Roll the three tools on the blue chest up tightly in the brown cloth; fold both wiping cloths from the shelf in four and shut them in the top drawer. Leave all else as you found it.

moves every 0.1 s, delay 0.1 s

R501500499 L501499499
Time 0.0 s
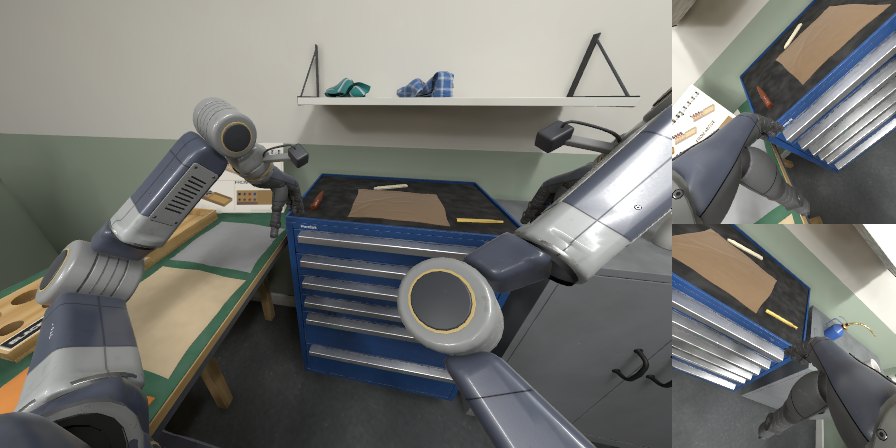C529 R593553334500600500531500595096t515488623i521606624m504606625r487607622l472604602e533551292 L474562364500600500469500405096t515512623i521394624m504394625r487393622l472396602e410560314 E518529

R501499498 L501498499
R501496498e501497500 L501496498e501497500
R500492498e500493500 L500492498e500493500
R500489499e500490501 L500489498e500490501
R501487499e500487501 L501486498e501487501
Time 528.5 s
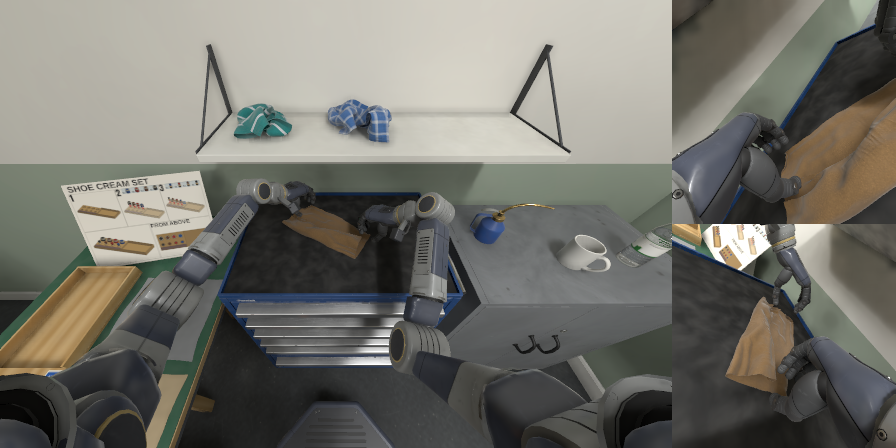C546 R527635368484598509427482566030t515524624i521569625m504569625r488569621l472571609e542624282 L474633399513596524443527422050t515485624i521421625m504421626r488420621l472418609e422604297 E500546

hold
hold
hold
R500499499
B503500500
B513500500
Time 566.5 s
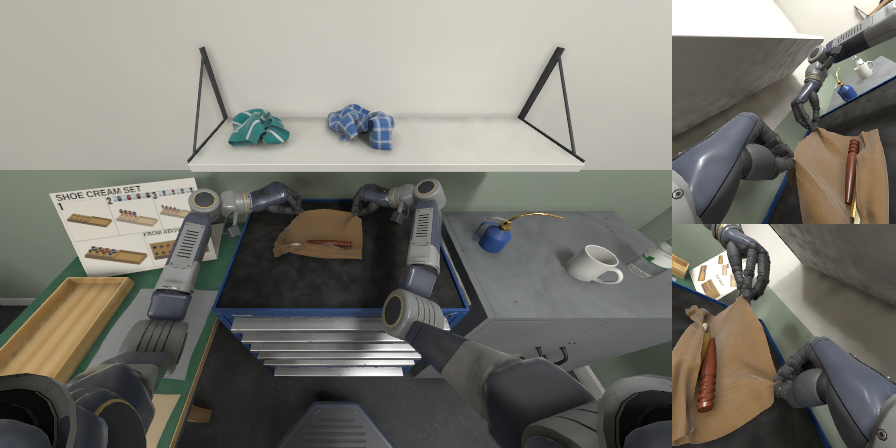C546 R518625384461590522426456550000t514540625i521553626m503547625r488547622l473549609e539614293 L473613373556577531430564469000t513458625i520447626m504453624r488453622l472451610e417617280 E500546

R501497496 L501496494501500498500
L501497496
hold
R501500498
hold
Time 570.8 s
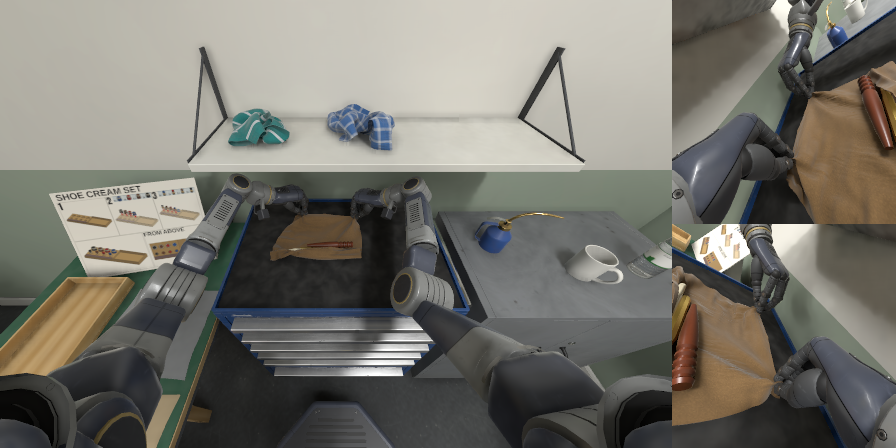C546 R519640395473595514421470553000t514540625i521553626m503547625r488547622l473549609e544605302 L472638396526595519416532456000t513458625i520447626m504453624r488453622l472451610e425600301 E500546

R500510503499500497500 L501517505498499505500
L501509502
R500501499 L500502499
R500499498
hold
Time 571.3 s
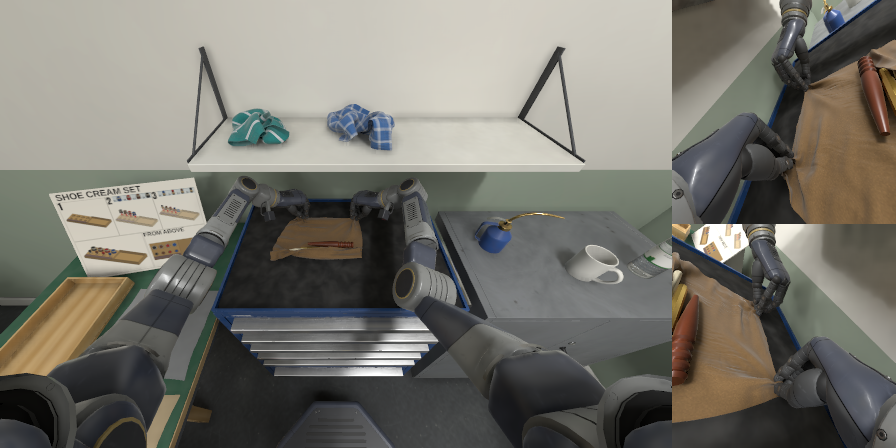C546 R519643397475596513420472554000t514540625i521553626m503547625r488547622l473549609e545603303 L472643398522596518415528455000t513458625i520447626m504453624r488453622l472451610e428598303 E500546

hold
hold
L500497499t504483494i500512496m501501499r500498500l500498500
L499495499t503496498i501502499m500493501r499492500l499492501
L497495499t502511499i501489500m500488501r499480502l499480501
L496496499t501515499i500486500m500485501r500485500l500484500
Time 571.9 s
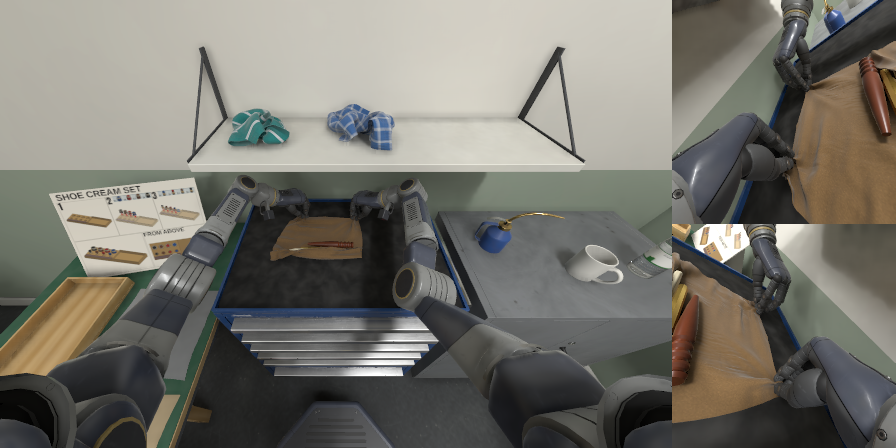C546 R519643397475596513420472554000t514540625i521553626m503547625r488547622l473549609e544603303 L472642398522596518415528455000t514459625i521445627m504447625r487445622l471443610e428598303 E500546

L495497498t501517499i499484499m500487500r501492499l501486499
L495498497t500509500i500491499m500491500r501495499l501495499
L495499497i500498499
L495499496
L495499496
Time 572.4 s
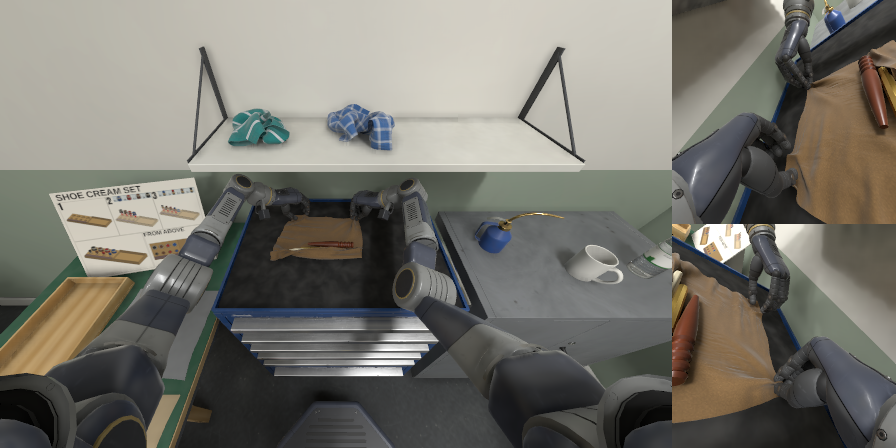C546 R519643397475596513420472554000t514540625i521553626m503547625r488547622l473549609e545603303 L468641397522596518415528455027t515474624i521432625m504433625r488432622l472430610e426598303 E500546

L496499496
L496499495
L496499495
L497501496
L499503498
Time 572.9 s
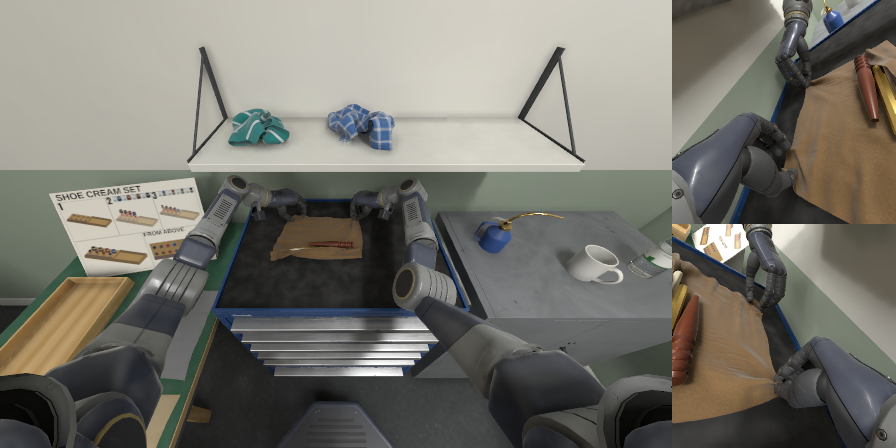C546 R519643397475596513420472554000t514540625i521553626m503547625r488547622l473549609e545603303 L466641396522596518415528455026t515474624i521433625m504433625r488432622l472430610e424599301 E500546

L499504498
L499502498
L497501499
L496500500
L495499501
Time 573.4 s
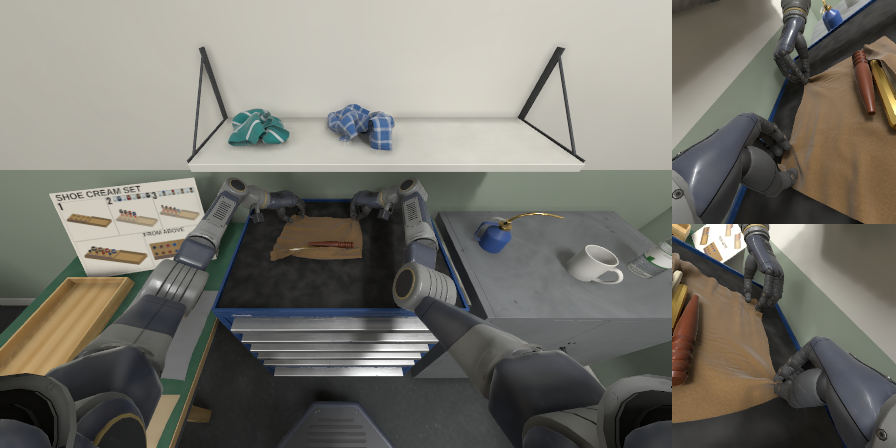C546 R519643397475596513420472554000t514540625i521553626m503547625r488547622l473549609e545603303 L464643396522596518415528455026t515474624i521433625m504433625r488432622l472430610e425599302 E500546

L495499501
L495499501
L495499501
L494499501
L494499500
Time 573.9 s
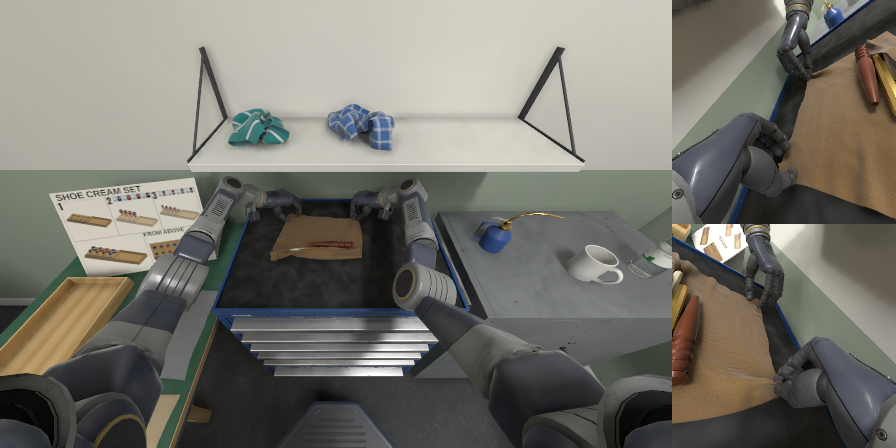C546 R519643397475596513420472554000t514540625i521553626m503547625r488547622l473549609e545603303 L461643398522596518415528455026t515473624i521433625m504433625r488432622l472430610e425596303 E500546

L495499500
L495499501
hold
hold
hold
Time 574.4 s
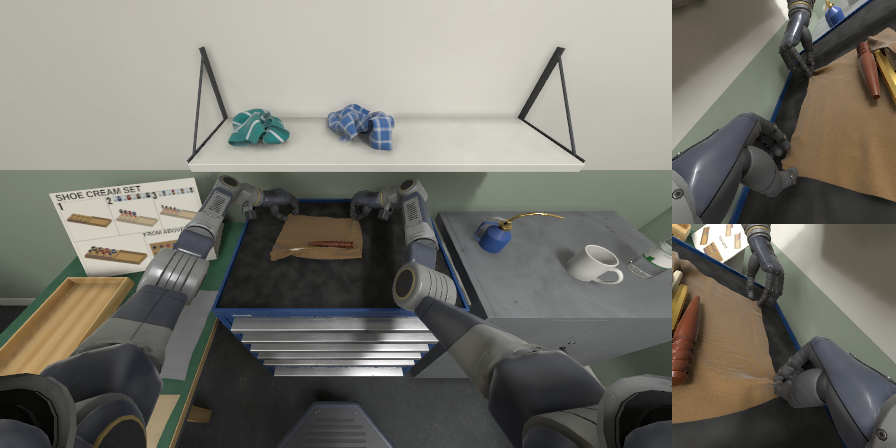C546 R519643397475596513420472554000t514540625i521553626m503547625r488547622l473549609e545603303 L459643399522596518415528455025t515473624i521433625m504433625r488432622l472430610e426594305 E500546

R500498499t502517493i499487495m501498498r500502500l499501500 L499488497501500501500t499502501i500499500m500499500r500499500l501499500
R499498499t502507497i500496498m501505500r500507500l498507501 L497478495502501501500t499503501e488497497
R498498499t501495499i501508500m500512500r500509500l498512501 L496479489504502502500t500501500
R497497500t501491500i501512500m500515501r500512500l501511500 L495483483506503504500
R498497500t501489500i500510499m500513500r500510500l501510500 L495487477507503504500
